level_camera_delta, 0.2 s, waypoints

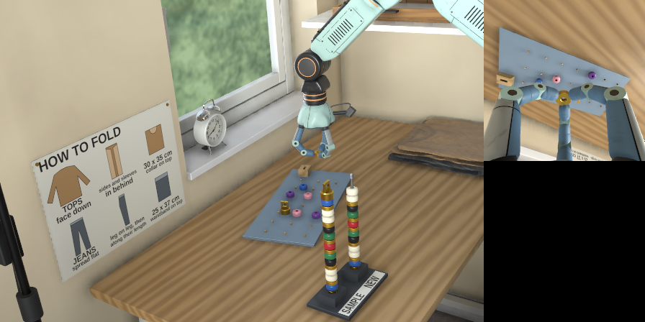R 134 671 1528, 0 100 0, -53 0 -85, 18, tips 0 -18 132, 14 8 132, -14 9 132. Base. Camera 817, -4 40 92, 99 10 0

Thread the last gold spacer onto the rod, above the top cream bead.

R508449415500499500485t500503498i496497498m504497498 B500500500
